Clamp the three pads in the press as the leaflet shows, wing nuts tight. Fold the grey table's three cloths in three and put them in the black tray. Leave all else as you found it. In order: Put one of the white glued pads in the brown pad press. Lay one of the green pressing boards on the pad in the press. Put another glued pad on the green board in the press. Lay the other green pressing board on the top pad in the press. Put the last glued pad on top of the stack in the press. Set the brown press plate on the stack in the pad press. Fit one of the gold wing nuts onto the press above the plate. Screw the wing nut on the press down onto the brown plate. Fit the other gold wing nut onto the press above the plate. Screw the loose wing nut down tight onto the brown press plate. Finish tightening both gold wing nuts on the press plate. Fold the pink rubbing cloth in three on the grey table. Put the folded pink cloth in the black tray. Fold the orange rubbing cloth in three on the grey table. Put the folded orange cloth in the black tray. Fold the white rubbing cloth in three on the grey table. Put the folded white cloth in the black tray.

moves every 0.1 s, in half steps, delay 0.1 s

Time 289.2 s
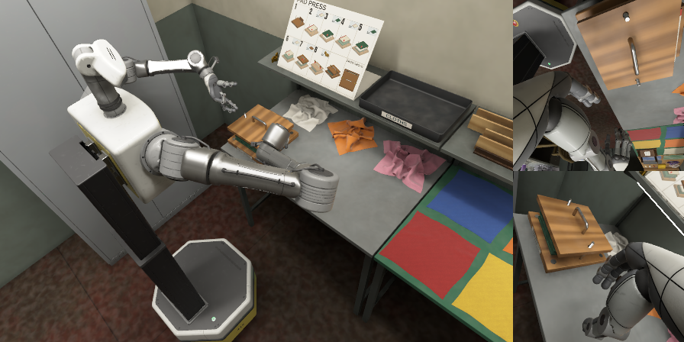C550 R484766494500600500510500599054t513515634i525586636m506586635r489587631e511690388 L446734559587498452517407534104t509510633i525391636m507387636r489456571e320708586

L580382507437444487500e523488508
R498498498 L574384517428442492500e525490506
L568390528420440495500e525488506
L559402536413438500500e527486507
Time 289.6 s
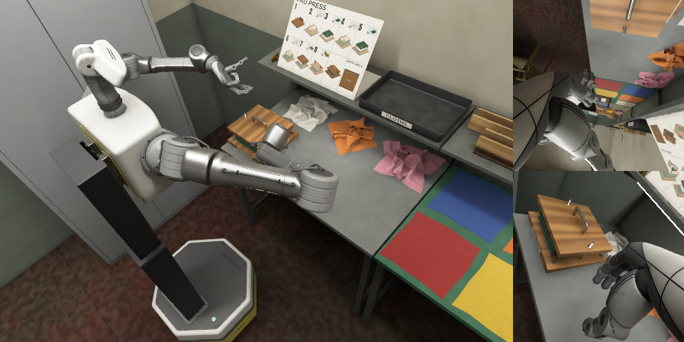C550 R484766494500600500510500599054t513515634i525586636m506586635r489587631e511690388 L462710564598480496490435575104t509510633i525391636m507387636r489456571e325704588

L549420545406438504500e527486507
L538444549401438508500
L530470552398438513500
L518490550396438517500
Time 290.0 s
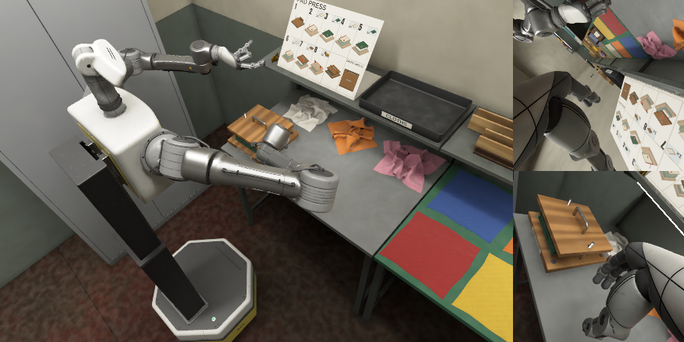C550 R484766494500600500510500599054t513515634i525586636m506586635r489587631e511690388 L471698577589502546454493589104t509510633i525391636m507387636r489456571e330700589

L508510546395436519500
L497526540397434521500
L488536533397432521500e538482504
L480538525402428518500e538480504
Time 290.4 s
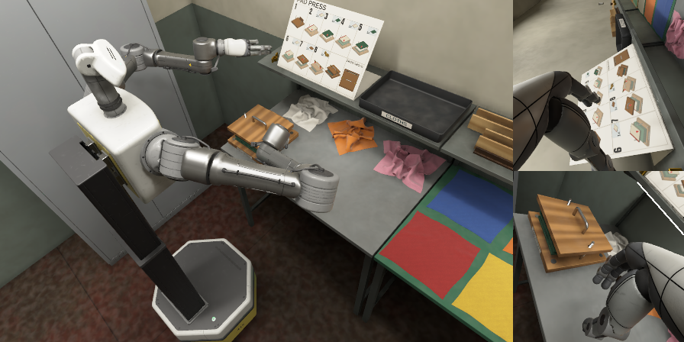C550 R484766494500600500510500599054t513515634i525586636m506586635r489587631e511690388 L471705586559555559419537546104t509510633i525391636m507387636r489456571e337696591

L473538516408426517500e540480503
L468534507416426516500e542480501
L464528498427426514500e540480501
L463524494437428514500e543482499
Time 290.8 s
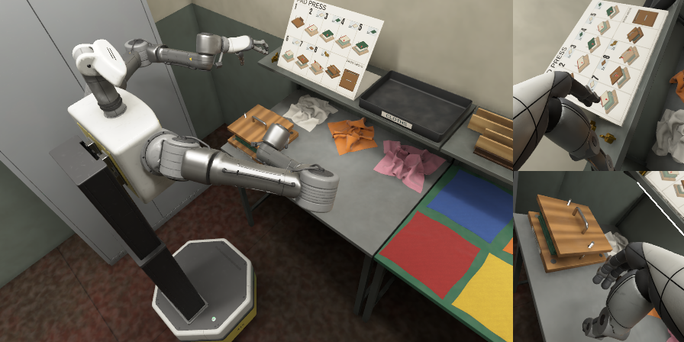C550 R485766494500600500510500599054t513515634i525586636m506586635r489587631e511690388 L465714588529588538409537484104t509510633i525391636m507387636r489456571e342693591

L459520489447432513500e539484498
L460514487457438513500e537482498
L460510485465446512500e529484499
L464504486474452512500e527484498
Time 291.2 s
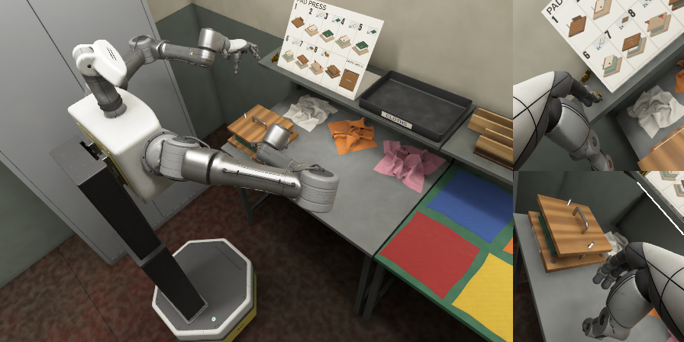C550 R485766494500600500510500599054t513515634i525586636m506586635r489587631e511690388 L456719584508599510429513431104t509510633i525391636m507387636r489456571e350689591

L467502488482460511500e525486498
L475500490488470510500e523490498
L481500493491478507500e514494498
L487498496495488505500
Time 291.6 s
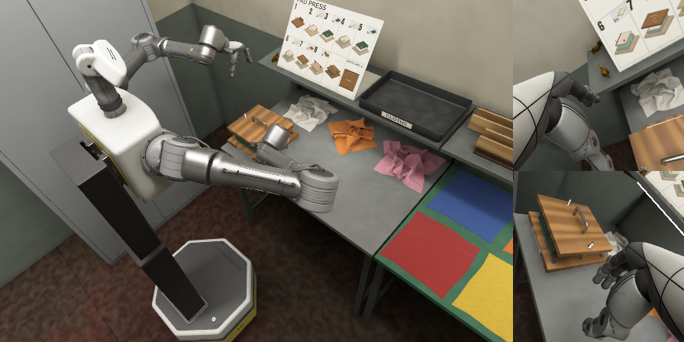C550 R485766493500600500510500599054t513515634i525586636m506586635r489587631e511690388 L450719582501600501446501416104t509510633i525391636m507387636r489456571e353687591

hold
L496498497500498502500
hold
hold
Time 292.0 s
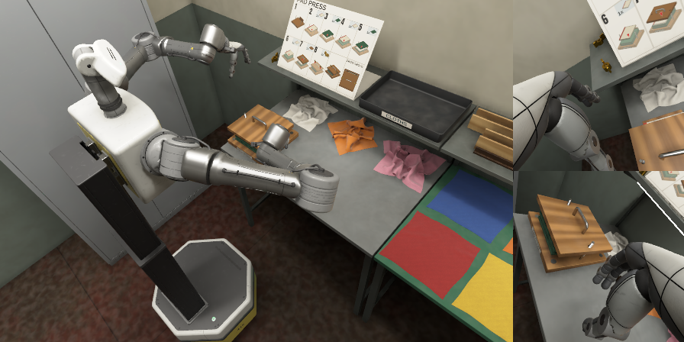C550 R485766493500600500510500599054t513515634i525586636m506586635r489587631e511690388 L450719581500600500448500415104t509510633i525391636m507387636r489456571e354686591

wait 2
L496498501
hold
L496498501
hold
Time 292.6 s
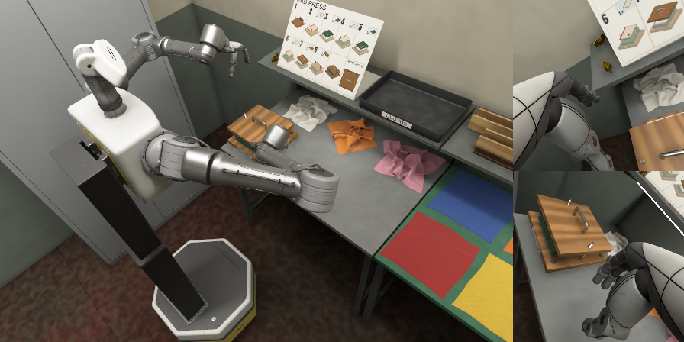C550 R485766494500600500510500599054t513515634i525586636m506586635r489587631e511690388 L450719582500600500448500415104t509510633i525391636m507387636r489456571e353686591

hold
hold
B503500500
B512500500
B524500500
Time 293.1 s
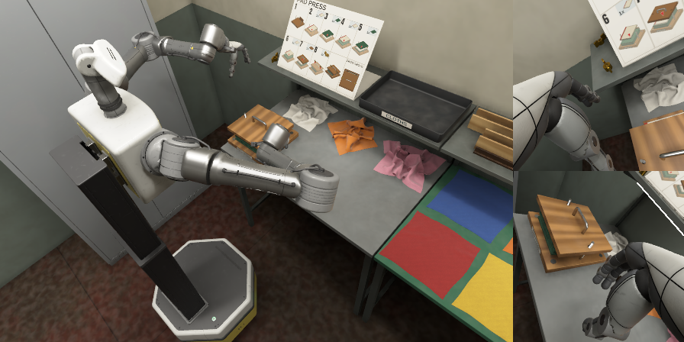C550 R485765494500600500510500599054t513515634i525586636m506586635r489587631e512690389 L450719582500600500448500415104t509510633i525390636m507387636r489456571e355686592

B533500500
B537500500
B535500500
B526500500
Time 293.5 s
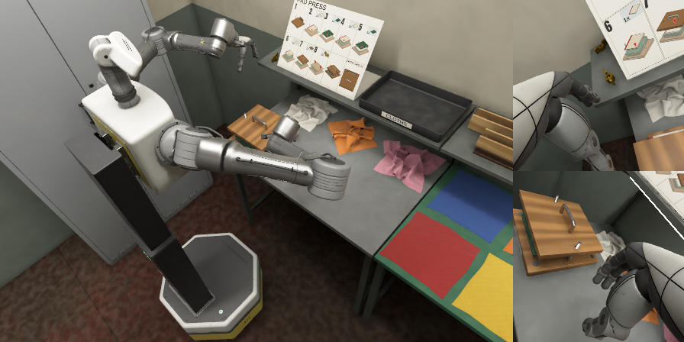C550 R495766504500600500510500599054t513515634i525586636m506586635r489587631e520690397 L460720593499600500448499415104t509510633i525390636m507387636r489456571e362686599

B513500500
hold
hold
hold
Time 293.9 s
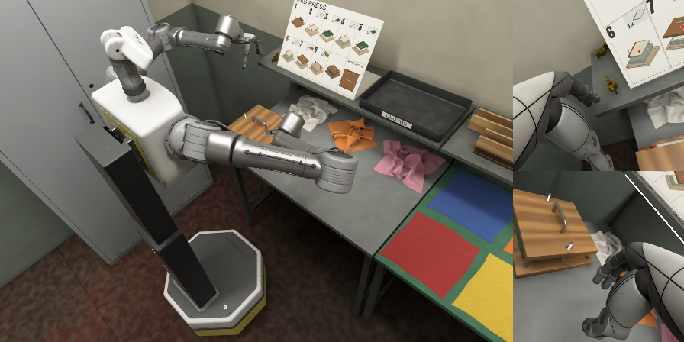C550 R498765506500600500510500599054t513515634i525586636m506586635r489587631e524690401 L462718595500600500448500415104t509510633i525390636m507387636r489456571e367686604

hold
hold
hold
hold
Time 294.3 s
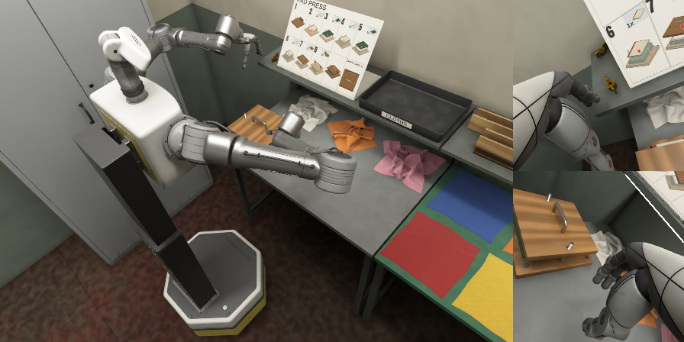C550 R498766507500600500510500599054t513515634i525586636m506586635r489587631e525690402 L463720596499600500448499415104t509510633i525390636m507387636r489456571e367686604

hold
L507498507t500498501i500501500m500503500
L523500520t501494501i500504500m500507500
R500500502 L534502528500498500500t501491501i501506500m500510500
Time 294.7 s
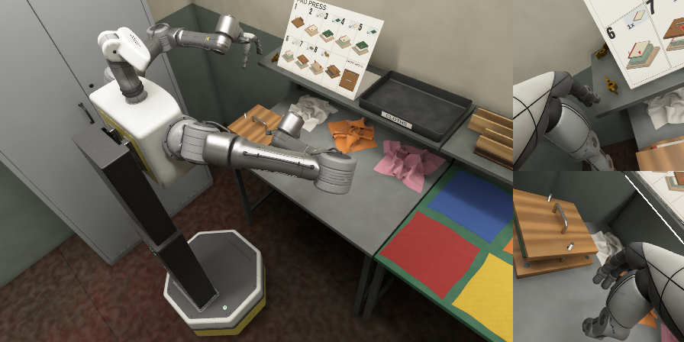C550 R498765507500600500510500599054t513515634i525586636m506586635r489587631e525690402 L465719597499600500448500414098t509507634i525395637m507390636r489456571e368686604

L537500531t501491500i501505499m500511500
L541500533500496498500t501491500m500505500
L543498536t500497500i500504499m500505500
L545498536502498498500t501497500i500502499m500504500
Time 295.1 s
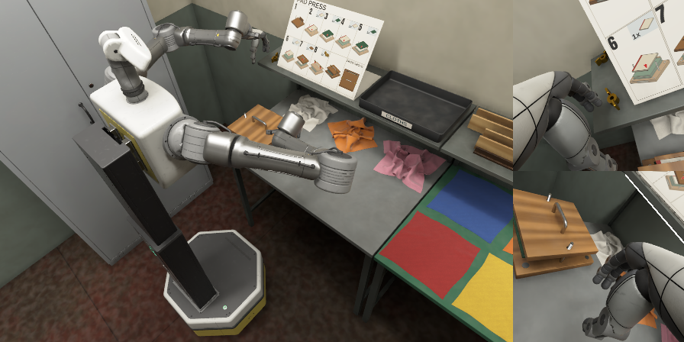C550 R498766507500600500510500599054t513515634i525586636m506586635r489587631e525690402 L473720603499600499450499413081t511497634i526400636m507399636r489456571e373686603

L543500536502498498500i500502500
L539502533t500496500i500499500
L534504528500498498500t500487499i500505500m500506499r500500498e532498489
L529506523t500501500i500499500m500501500r500501500e528496491
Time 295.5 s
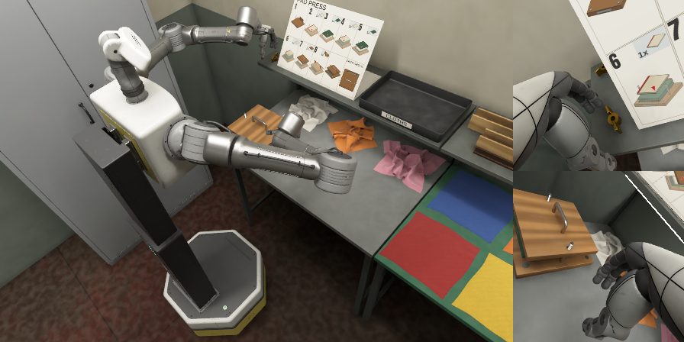C550 R498766507500600500510500599054t513515634i525586636m506586635r489587631e525690402 L483720612499600500451499413071t512491634i526403636m507405635r489456571e382685600

L523510518502498498500t499504500i500501500m500499500r500500501
L512514512t499507500
L503518505
L498514502500500498500
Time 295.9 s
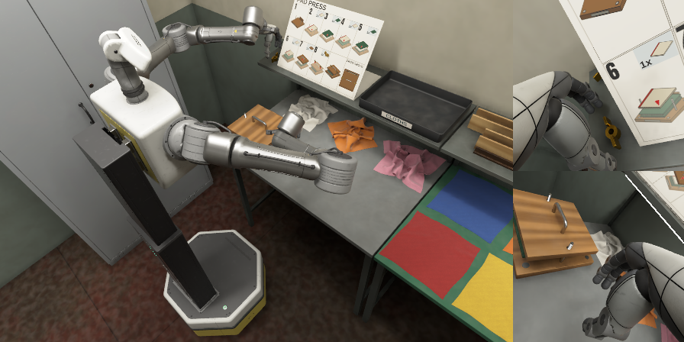C550 R498766507500600500510500599054t513515634i525586636m506586635r489587631e525690402 L487724614499600500452500412075t511495634i526403636m507404635r489456572e385686599

hold
hold
hold
L496506499
L498516500
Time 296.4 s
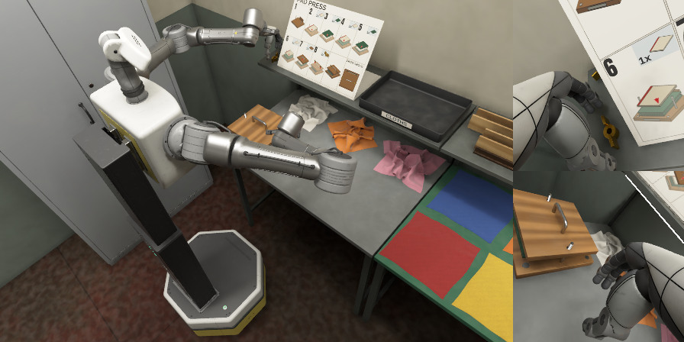C550 R498766507500600500510500599054t513515634i525586636m506586635r489587631e525690402 L487724615500600500452500412075t511495634i526404636m507404635r489456572e385687599

L498520500
L498520500
L498516500
L498514500
